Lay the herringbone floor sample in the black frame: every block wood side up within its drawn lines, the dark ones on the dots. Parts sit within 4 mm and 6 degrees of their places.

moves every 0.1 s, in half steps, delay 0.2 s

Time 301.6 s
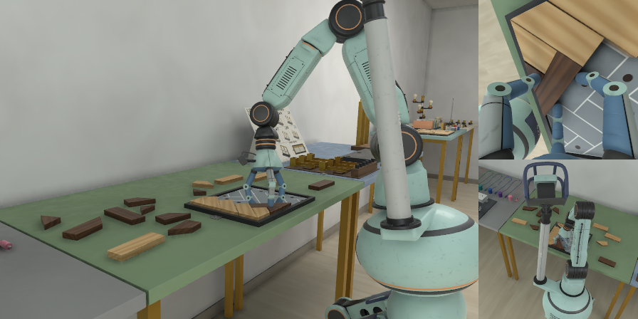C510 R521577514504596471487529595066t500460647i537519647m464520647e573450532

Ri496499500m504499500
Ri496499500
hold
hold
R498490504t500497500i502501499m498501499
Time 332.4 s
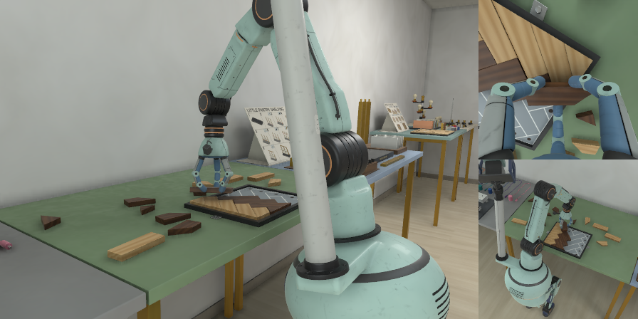C510 R483570529501599485419509558049t500468645i526512645m468518647e521450485

R525500524494482501500
R509500509498492500500
hold
hold
hold
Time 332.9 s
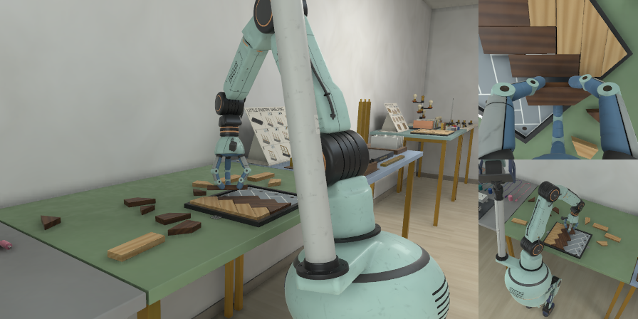C510 R493571536502598480407509537049t500468645i526513645m468518647e522452492

hold
R496502500
R494504501
R496508498t500505499i493503499m513492496
R498512498
R498512500
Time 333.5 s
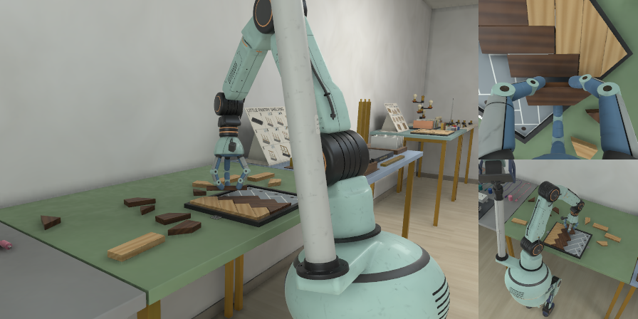C510 R492571536502598480408510537049t500468645i526513645m468518647e522452492

R498512500
R500512500t500504499i494498498m514493496
R500510500
R500506500
R500504500
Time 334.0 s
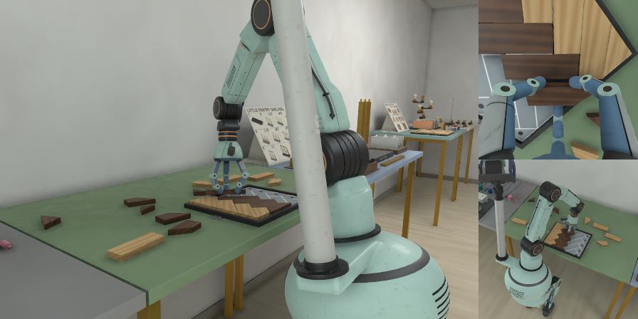C510 R492574536502598480408510537049t500469645i526513645m468518647e520454494

R498502498
R496500496i493501499m512491497
R494500497
R494500497t500503499i495501499m509493497
Rt500501500i498500500m504498499
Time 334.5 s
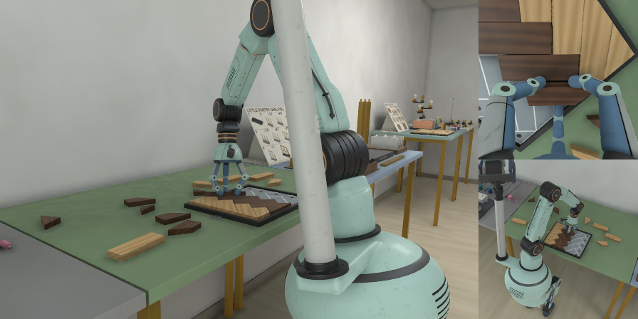C510 R491575536502598480408510537049t500469645i527512645m469519647e520454494

Rt500499500i501500500m500501500
Rt500497500i503501500m498502500
R500500500t500495500i505503500m497503500
hold
Rt500497500i504504500m499501499
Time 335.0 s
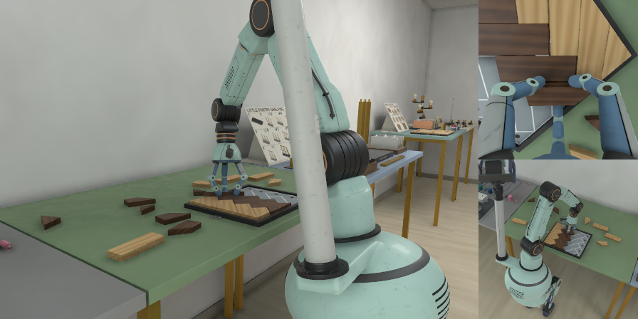C510 R490575535502598480408510537052t500467646i527512645m466520647e520454494

Rt500497501i503504501m500499500
Ri503504501
R500500498t500498501i502503501
R500500496i502502501
R502498496t500499500
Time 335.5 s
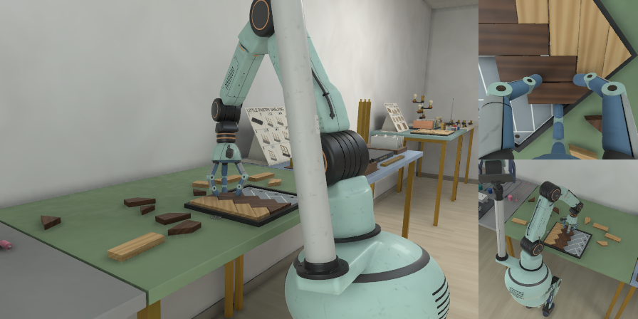C510 R490575535502598480408510537062t500462646i533517646m465521647e520454494

hold
Ri500501500
hold
hold
R498492502
R498484504
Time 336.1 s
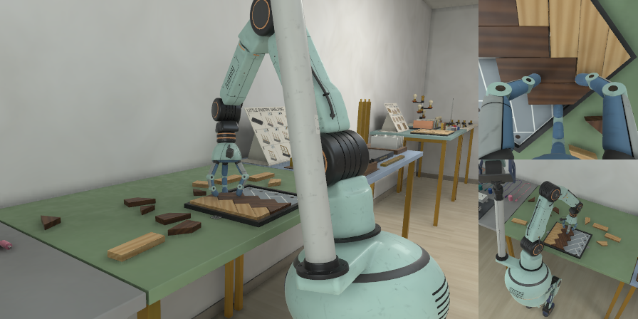C510 R490575535502598480408510537064t500460647i534520647m465520647e520454493

R497476506502502500500
R493474507504508498500t500505500i496497500m505497500
R476482517508522497500
R453492533512538495500t500505500i496498500m505497500
R431502550515556494500t500505500i495498500m505497500
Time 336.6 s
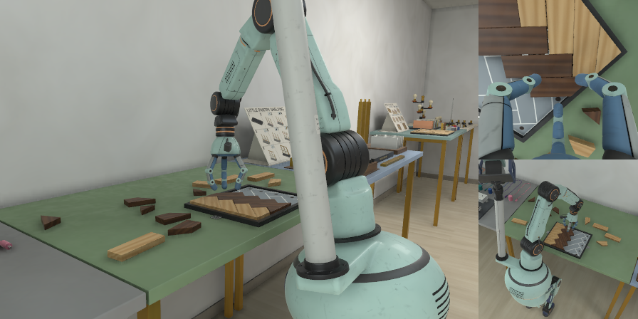C510 R489570536502598482410510542060t500462647i533519647m467519647e521452491

R416508559518570496500t500503499i497498499m504498499
R421512555516568498500t500506499i492496498m508495498
R433518547514558499500t500502500i498499500m503498499
R455518531512538501500t500504499i495497499m505497498
R478514516508520501500t500499501i502501501m498501501
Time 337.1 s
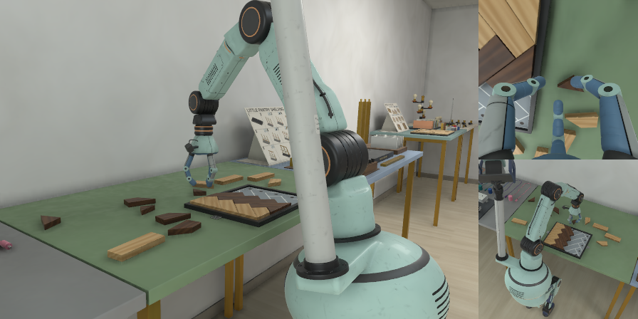C510 R470572550501600495445505584044t500470646i526515646m475515646e513458497

R492508505
hold
hold
Rm499501500
hold
hold
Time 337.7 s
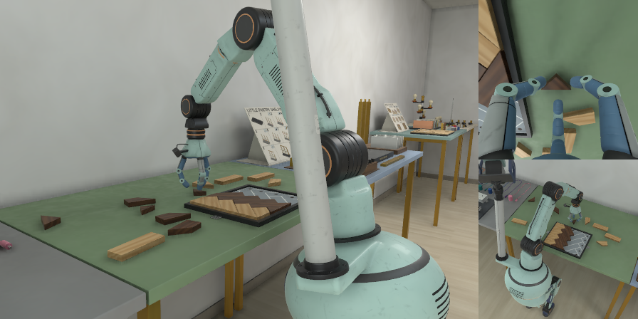C510 R465574554501600500457501590045t500469647i527515646m474515647e510461500

R502504500t500506500i496498500m504497500
R504508498500500502500m504497500
R504514496t500506500i496498500m504497500
R504516498t500501500i499499500m501500500
R502516500t500504499i496497499m505498499
R500514500t500503500i496498500m504498500
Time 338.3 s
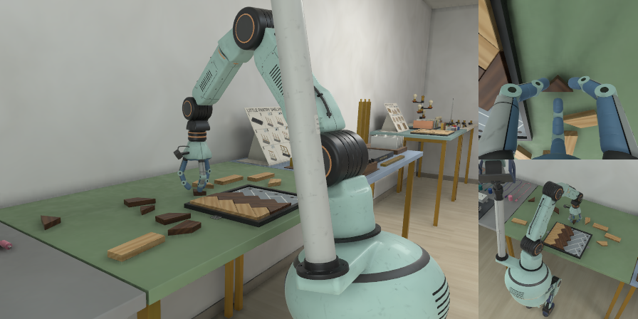C510 R466576553500600500457500590036t500475647i523514646m477513647e510461500

R500510500i496498500
R500506500t500502499i498499499m502499499
Rt500506498i494496498m507496498
Rt500505500i497498500m504498500
Rt500503501i498499501
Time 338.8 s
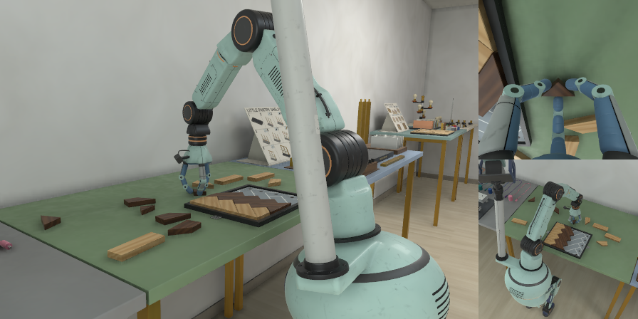C510 R466579553500600500457500590027t500479646i519511646m481511646e509463501

Rt500499500i499500500m500499500
Rt500502498i495497497m505497497
Rt500506496i491495495m509494495
Rm509495495
R500498500
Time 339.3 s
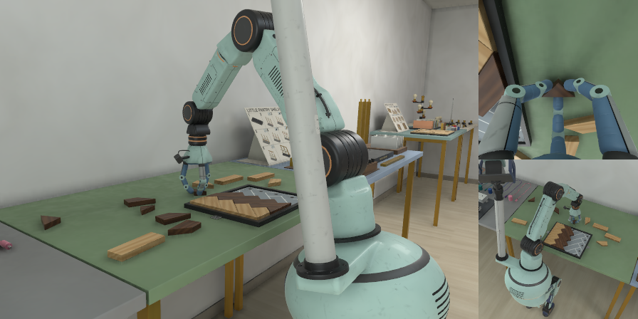C510 R466579553500600500457500590022t500481646i517509645m484509646e509463501

R500490500
R500478500i493497497
R502468500500496500500
R508464497500488500500
R518470496500470500500
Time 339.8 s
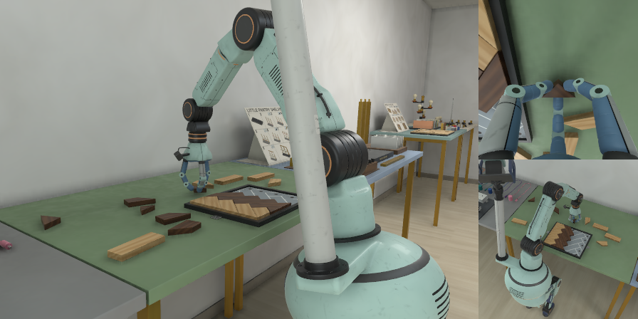C510 R466576553500600500457500590020t500482645i516509645m484509645e509462500

R528480495498450500500
R539492492496432500500
R545498491492420501500
R549500489488414501500
R551500490486410503500
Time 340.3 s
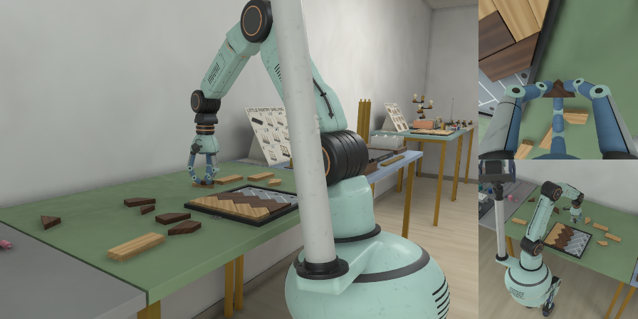C510 R473570552499600498423501564020t500482645i516509645m484509645e514457496

R551500490485410508500
R549502491485410510500
R541502492485424510500
R534500494487438507500
R522500496490460505500
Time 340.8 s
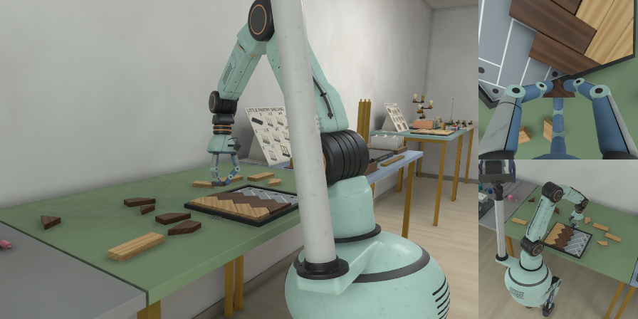C510 R487570548500599484401498487020t500482645i516509645m484509645e519456497

R512500499494480503500
R504500500496492500500
hold
hold
hold
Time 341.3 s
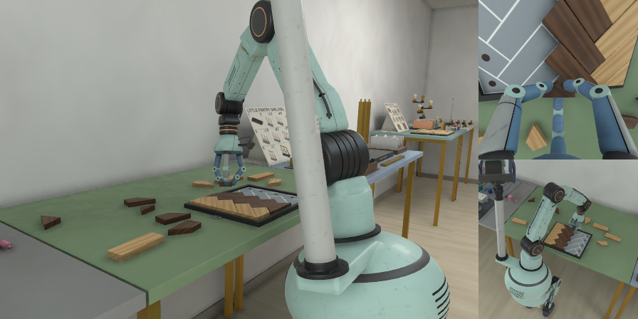C510 R491570547501597477408492462020t500482645i516509645m484509645e520457499

hold
R498504498
R496506498
R496508498
R498510498500500498500
R500514498
R500514500
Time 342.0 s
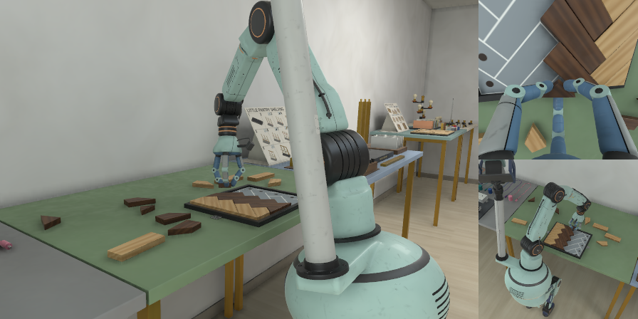C510 R490571547501597477408492462020t500482645i516509645m484509645e519457500

R500512500
R500510500
R500508500
R498506500
hold
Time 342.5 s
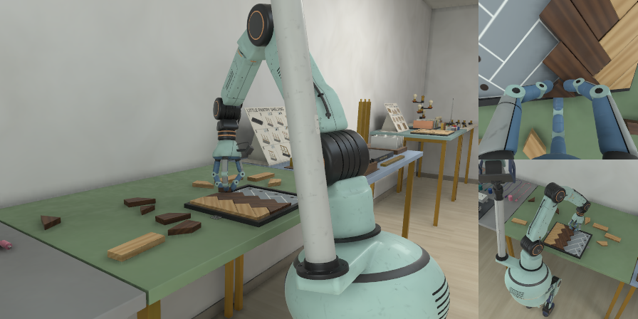C510 R490575547502597477408493462020t500482645i516509645m484509645e518459502

R496500498
R494500497
R493500495t500504499i494498498m506496497
R496500496t500501499i498499499m502499499
Rt500499500i501500500m499501500
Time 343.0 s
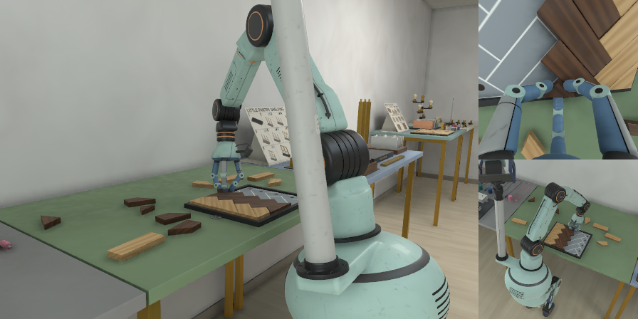C510 R489576547502597477408493462020t500482645i516509645m484509645e517459502

R498500500
R496500500
R494498499
hold
R498500500
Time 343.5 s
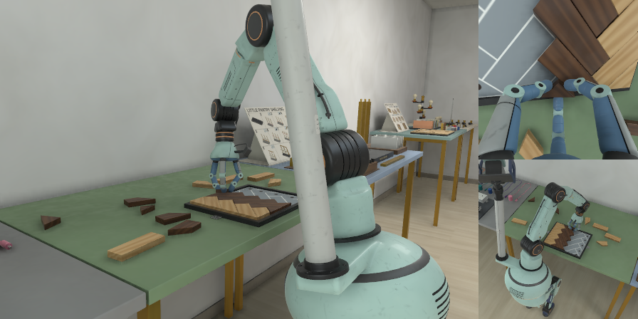C510 R488576546502597477408493462024t500481645i517509645m483510646e517459502

Rm501499500
hold
hold
R502490500
R504480502i500500499
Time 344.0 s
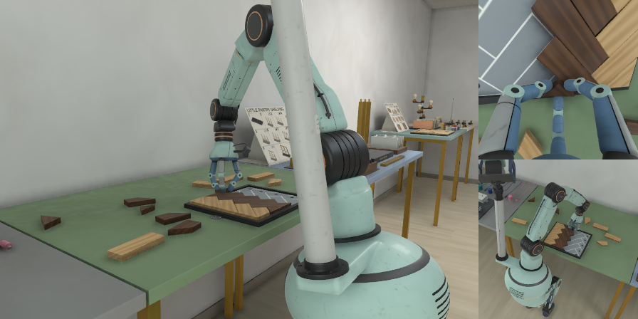C510 R488575546502597477408493462024t500480645i518509645m483510646e517459502

R504474502i500501500m501499499
R502476500
R500486500t500501499
hold
Ri499499500
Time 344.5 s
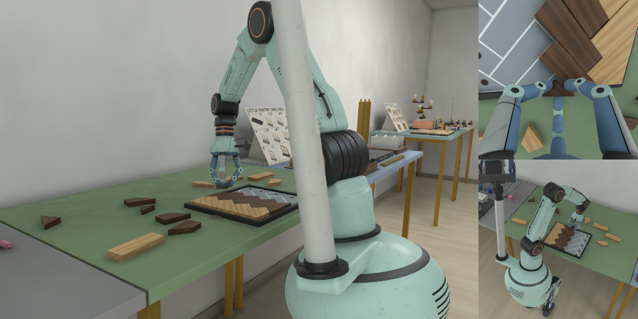C510 R489571546502597477408493462024t500480645i518510645m483510646e519457499

hold
hold
R492500497506506501500t500490501i509505501m491505500
R483500496514510500500t500487501i511507501m489506500
R479500494522512500500t500488501i509506501m490506501
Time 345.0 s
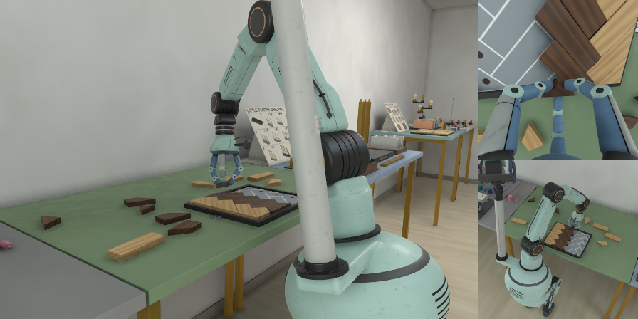C510 R488570546502597477408493462023t500481645i518510645m483510645e519457499

R479502494526512501500t500495501i504503500m495503501
R487500495522508502500t500500501m499501501
R496500498516502502500
R498500500510500501500t500501500
hold
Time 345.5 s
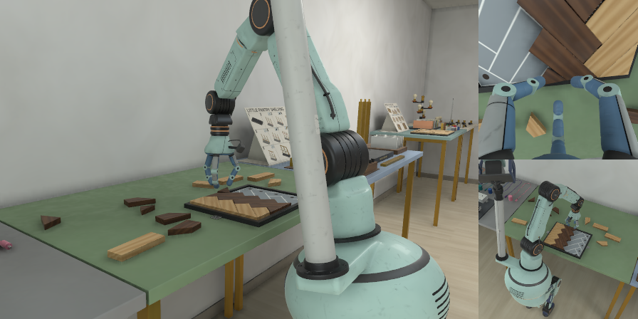C510 R484571545500600494405498470047t500468646i527516646m473516646e520453492

hold
hold
hold
R506500499502496504500
R512500501507490509500
R520502500511480513500
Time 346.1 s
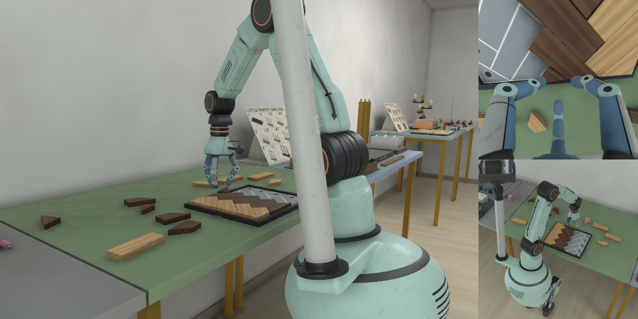C510 R484571546500600500405500470046t500469647i527516646m473516647e520452490

R528504499516474516500
R524504497516478518500
R516502498516486518500
R508502499514494515500
R502500500509498509500
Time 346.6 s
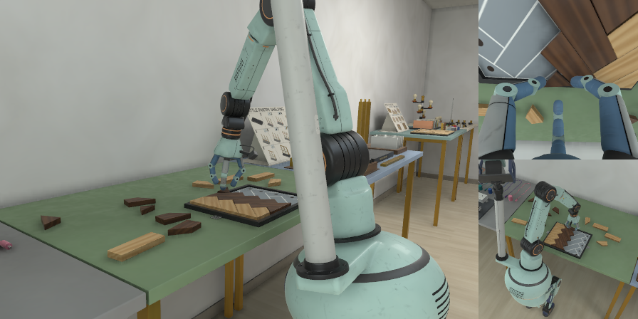C510 R489571546486599509412492454046t500469647i527516646m473516647e526449485

hold
R500500500
hold
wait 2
R500500500495500494500
R500500502491500489500
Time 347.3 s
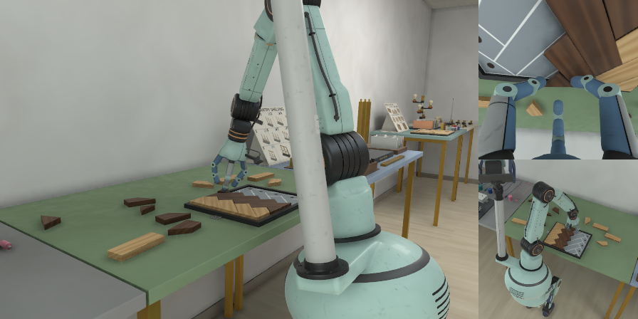C510 R489571546478596516414489451046t500469647i527516646m473516647e528447483

R500502502486500481500
R502504504483498476500
R503504506481498470500
R502506504480500468500
R502508504481500470500
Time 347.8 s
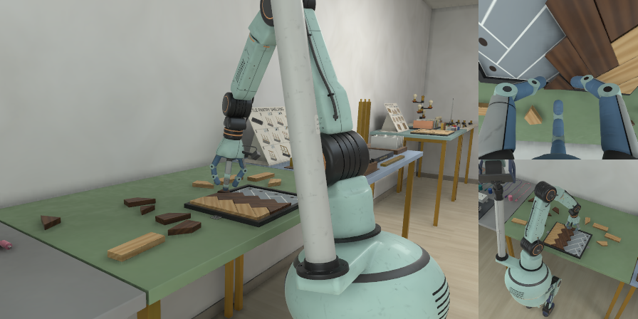C510 R490572546491599506413495451046t500469647i527516646m473516647e525449487

R500508504483500472500
R500508504486500477500
R500508502488498485500
R500508502495500492500
R500506500500500498500
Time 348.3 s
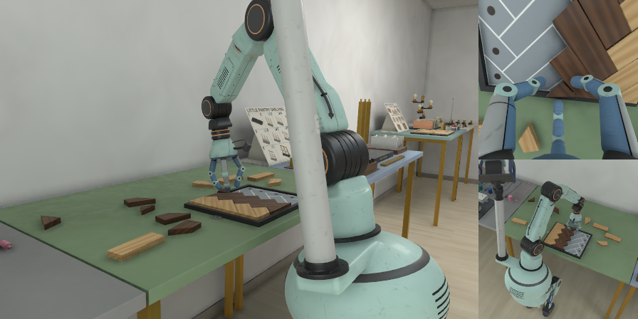C510 R491573546518598489414510450046t500469647i527516646m473516647e516457497

R502504498
R504500498
R504500498
R506500495
hold
